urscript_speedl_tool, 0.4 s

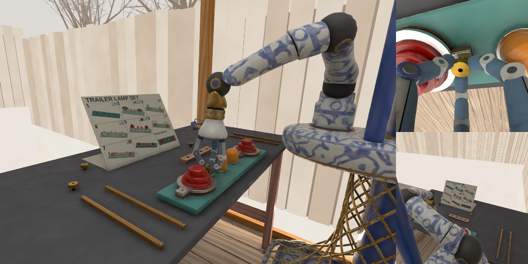R 46 258 622, -6 99 -9, 97 8 22, 19, tips 0 -18 148, 14 9 146, -16 8 146. Base. Camera 319, 1 23 97, 100 -3 0

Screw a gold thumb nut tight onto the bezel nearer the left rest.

speedl(in_tool([-0.001, 0.000, -0.007, 0.00, -0.01, 0.02]), a=5)
rq_move(210)
set_thumb([0.000, -0.019, 0.002])
set_index([0.015, 0.008, 0.001])
set_middle([-0.013, 0.009, 0.002])
set_base([0.000, 0.000, 0.000])
